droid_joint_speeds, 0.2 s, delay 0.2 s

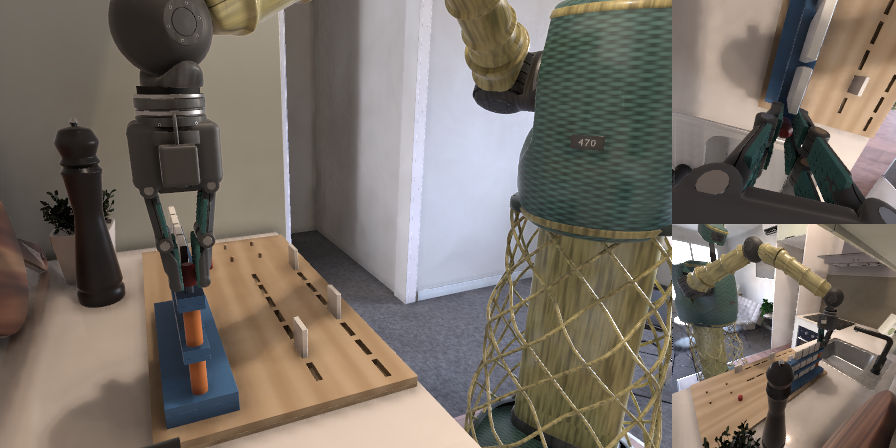R joints 120 -6 -11 58 14 -64 112, 979 -214 197, 0 0 -100, -88 48 0, 13. Torso joints 730. Base. Camera 1230 186 381, -74 -60 -30, -63 78 0

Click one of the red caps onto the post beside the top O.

[0.01, 0.00, 0.00, 0.02, 0.00, 0.01, 0.00, 1.00, 0.000, 0.000, 0.000, 0.00]
